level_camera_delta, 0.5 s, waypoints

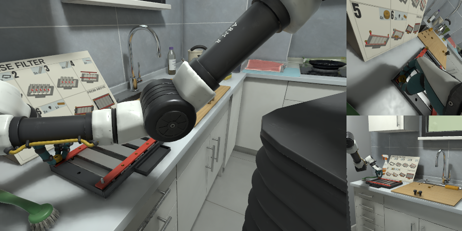R -322 315 423, -1 100 -1, 16 1 99, 16, tips 14 31 124, 24 63 125, 6 62 125, -10 42 56, -22 41 51. Base. Camera 359, -1 43 91, 100 2 0

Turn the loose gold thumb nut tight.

R500499501501520499486t504515496i499493498m500493497r500501499l501500501
